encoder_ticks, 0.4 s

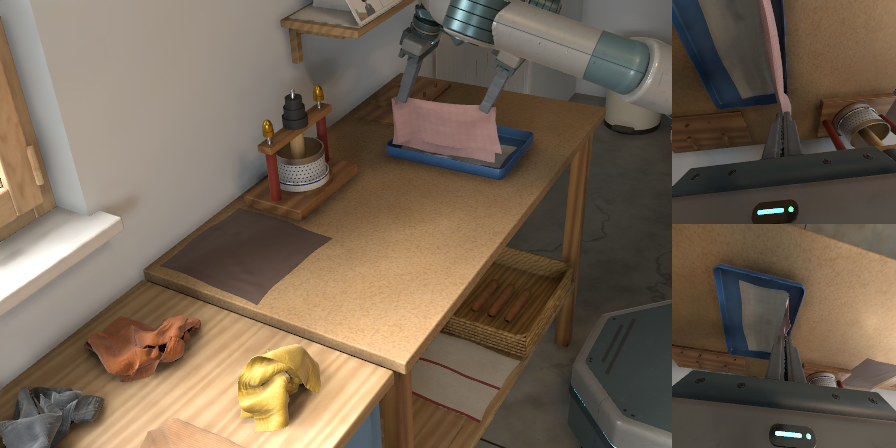R joints 112 -3 -97 107 -95 79 -74, 516 161 164, 40 8 -91, -10 99 5, 2. L joints 117 29 -117 94 94 -70 66, 718 181 161, 31 7 -95, -9 100 4, 2. Torso joints 599. Base. Camera -176 1784 990, 48 -69 -54, -84 -53 -7
3327,2018,939,3264,961,2947,1207,2,3376,2375,718,3112,3122,1248,2804,2,599,0,0,2048

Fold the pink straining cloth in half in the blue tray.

3326,2014,935,3263,963,2951,1206,0,3372,2380,720,3117,3119,1258,2809,0,599,0,0,2048
